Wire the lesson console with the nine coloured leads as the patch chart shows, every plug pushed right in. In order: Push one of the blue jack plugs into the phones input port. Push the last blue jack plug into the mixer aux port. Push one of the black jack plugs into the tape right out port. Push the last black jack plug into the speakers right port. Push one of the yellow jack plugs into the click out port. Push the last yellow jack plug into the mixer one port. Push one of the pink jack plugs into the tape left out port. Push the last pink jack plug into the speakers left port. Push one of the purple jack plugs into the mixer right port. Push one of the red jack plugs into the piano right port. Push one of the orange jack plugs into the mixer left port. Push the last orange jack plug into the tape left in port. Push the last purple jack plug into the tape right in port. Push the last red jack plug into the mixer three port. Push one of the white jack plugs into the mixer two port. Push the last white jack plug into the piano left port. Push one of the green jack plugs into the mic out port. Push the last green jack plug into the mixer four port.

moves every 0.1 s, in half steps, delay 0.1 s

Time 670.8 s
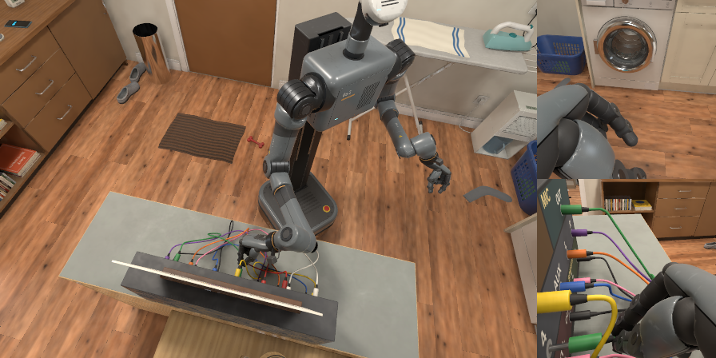C558 R488744317469584455422506563000t516541624i524552625m506545564r486543557e514732407 L678751396498583444403485481012t517473623i525434625m506456575r487460567e639729505

Rr500499503
R499502494t502509497m500499503
hold
hold
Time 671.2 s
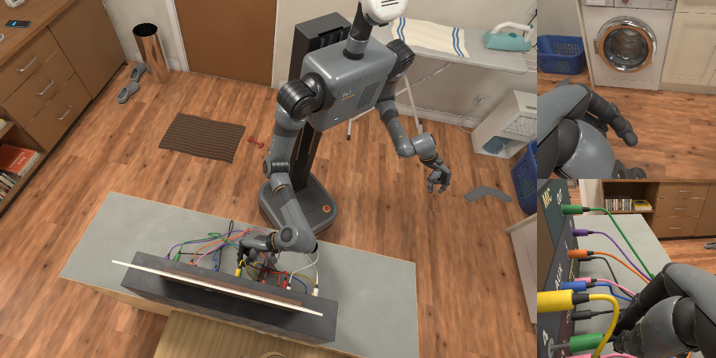C558 R488744316469584455422506563000t515541624i524553626m506544568r487542560e514732406 L678751396498583444403485481012t517473623i525434625m506456575r487460567e639729505

Rm500500501r500499501
R503502492
R502502489
hold
R499502490
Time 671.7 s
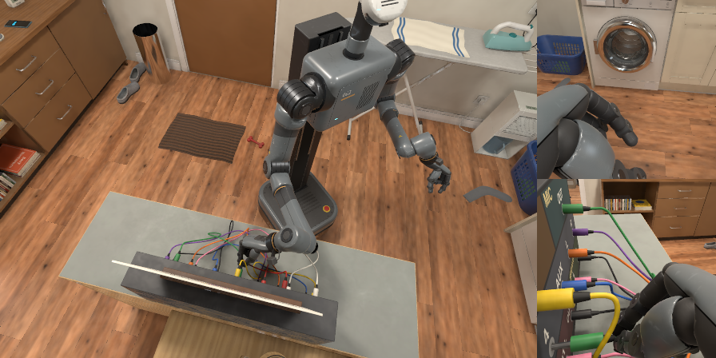C558 R488744316469584455422506563000t515542624i524553625m506544569r487541561e515732406 L678751396498583444403485481012t517473623i525434625m506456575r487460567e639729505

R500502488
hold
hold
Rr500500501
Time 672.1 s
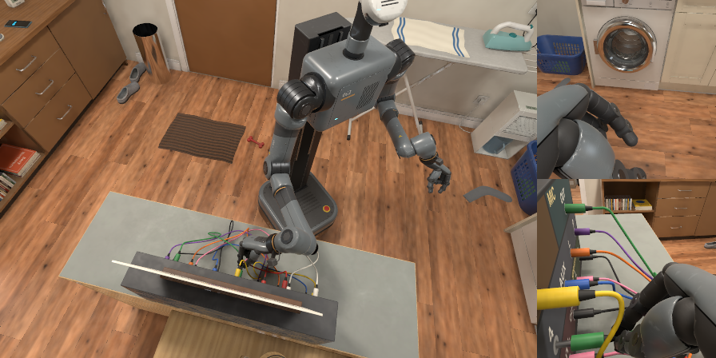C558 R488744315469584455422506563000t515542624i524552625m506544569r487541561e515732405 L677751396498583444403485481012t517473623i525434625m506456575r487460567e639729505

hold
hold
R499500494
R498500492e510500495
Re518500495
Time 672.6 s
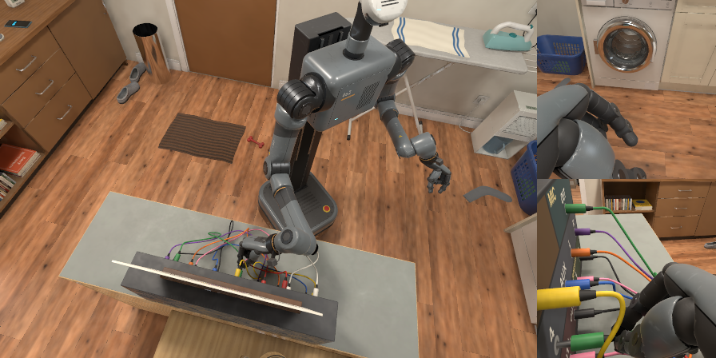C558 R488744315469584454422506563000t515542624i524552625m506544569r487541562e516732405 L677751396498583444403485481012t517473623i525434625m506456575r487460567e639729505

R500502493
hold
hold
R498500496i499489496m500500501
R498500499t503504499i500494498m500500502r500500501
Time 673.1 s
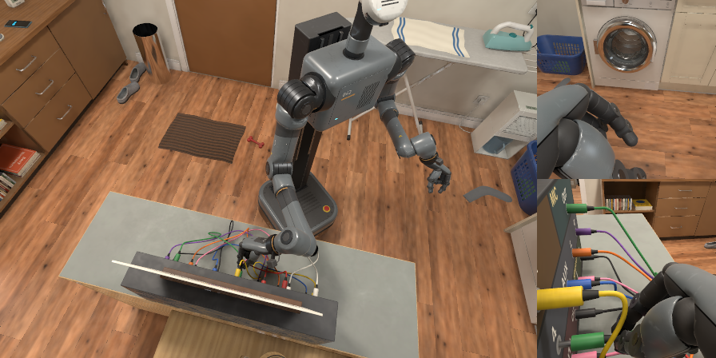C558 R488744314469584455422506563000t515542624i524552625m506544569r487541562e517732405 L678751396498583444403485481012t517473623i525434625m506456575r487460567e638729505

R498502496496494495500t502495499i500503499m500500504r500500503
R495502492492490490500t502490500i501510500m500500505r500500504
R492504490490488489500t503489500i501510499
R492506490492490490500t502491500
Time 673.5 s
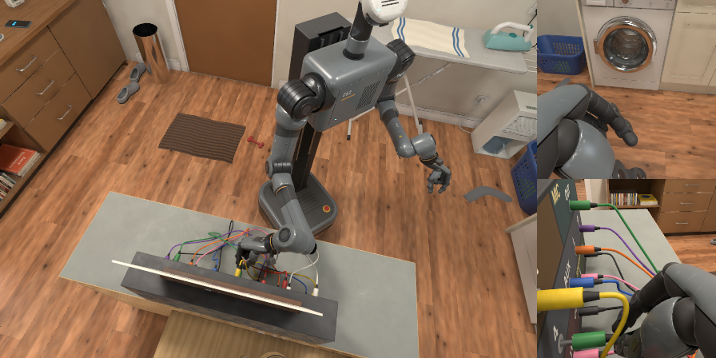C558 R487744313475583450420512559000t516535624i525558625m506543574r487541566e516732407 L678751396498583444403485481012t517473623i525434625m506456575r487460567e638729505

Rt500497500i500502500
hold
hold
Rt500506500i500495500
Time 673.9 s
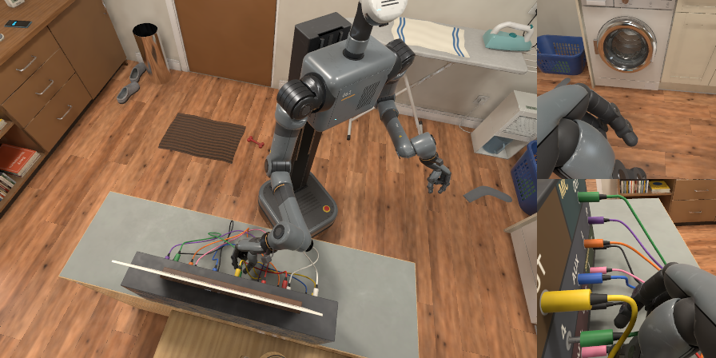C558 R487745312480583447418516556006t517530624i525562625m506544575r487541566e516733408 L678751396498583444403485481012t517473623i525434625m506456575r487460567e638729505

hold
Rt500506500i499494500
Rt500505500i499494500
Rt500505500i499494500
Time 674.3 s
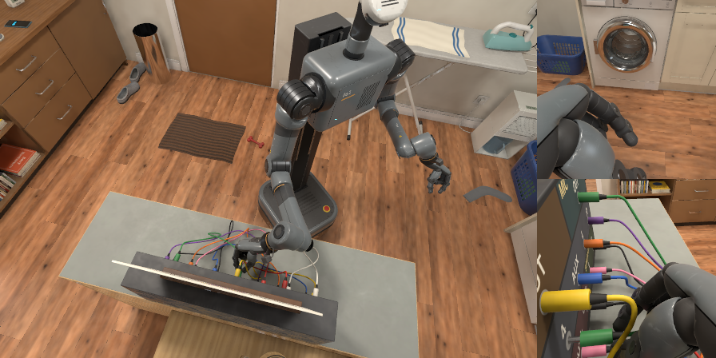C558 R487745312480583447418516556000t516536624i524556625m506544575r487541566e516733408 L678751396498583444403485481012t517473623i525434625m506456575r487460567e638729505

Rt501502499i500497499
Rt501505498i499494497m500500499r500500499
Rt502509497i499491496m500500497r500500497
Rt502511496i499490495
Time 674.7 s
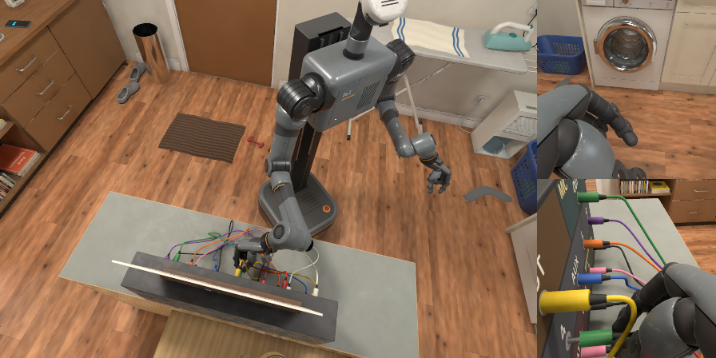C558 R487745312480583447418516556000t516537624i524555625m506544574r487541566e516733408 L677751396498583444403485481012t517473623i525434625m506456575r487460567e638729505

Ri499489496m500500497r500500497
Rt502511497m500500497r500500497
Rm500500497
Rm500500497r500500497
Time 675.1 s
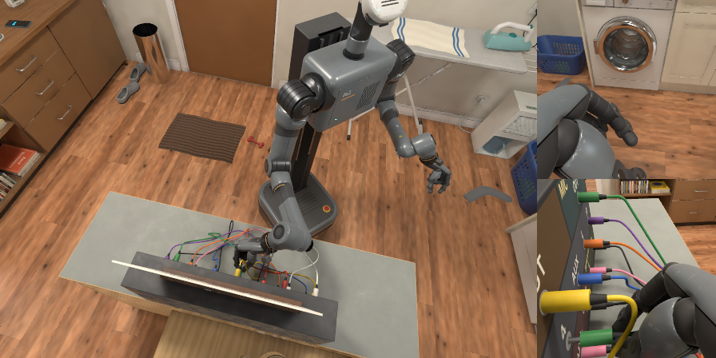C558 R487745312480583447418516556000t516538623i524554625m506544570r487541561e516733408 L677751396498583444403485481012t517473623i525434625m506456575r487460567e638729505

hold
Rm500500497r500501497
Rt503516494i499483493m500500497
R499498497t503520493i498480491m500500497r500501498
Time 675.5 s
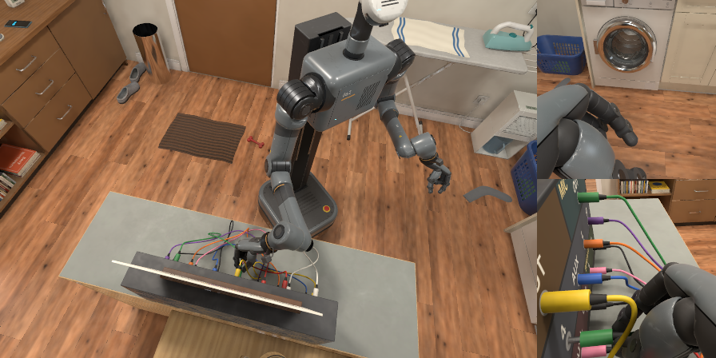C558 R487745312480583447418516556000t516538623i524554625m506544566r487542558e516733408 L677751396498583444403485481012t517473623i525434625m506456575r487460567e638729505

R501498491t503520492m500501498r500501499
R501498487m500501498r500501499
R502500482498498499500i498479490
R500500478
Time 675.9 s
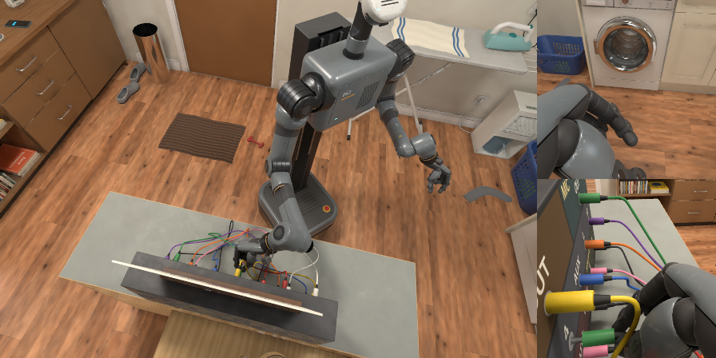C558 R487744311480583447419516556000t514540623i524555625m506545564r486543557e516732407 L677751396498583444403485481012t517473623i525434625m506456575r487460567e639729505

R500502474
R500502471
R500502467 L500502496
R499502464
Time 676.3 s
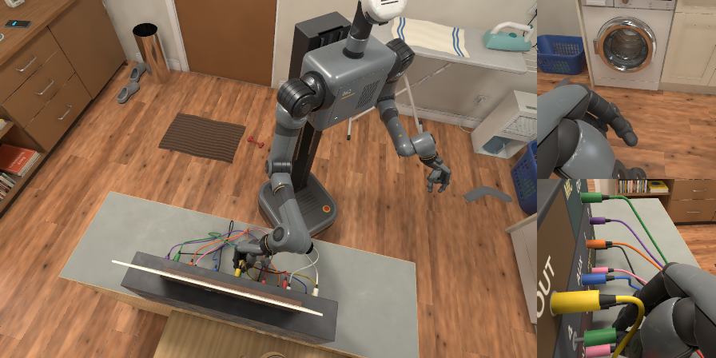C558 R487744310480583447419516556000t514541622i524556626m506545563r486543557e516732405 L678751397498582443403485481012t517473623i525434625m506456575r487460567e639729505

R499504468
hold
R500502481
hold
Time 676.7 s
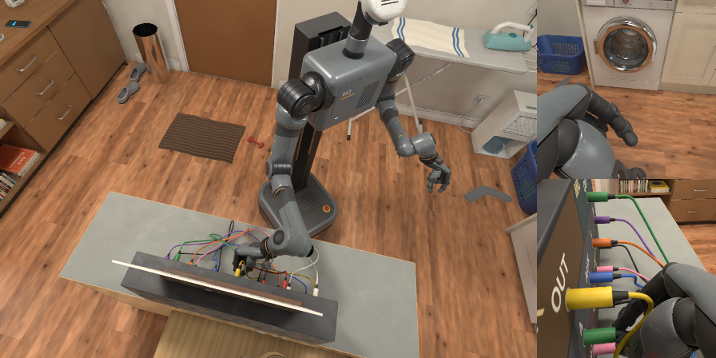C558 R487744308480583448419516557000t514541622i524556626m506545563r486543557e517731403 L678751397498583444403485481012t517473623i525434625m506456575r487460567e638729505

hold
R499502490 L500500493
R502502497t505516494i498478490
R504502498t504510496i499485493m500500502r500499502 L499502494
R504500498t503496500i500499498m500500506r500499505
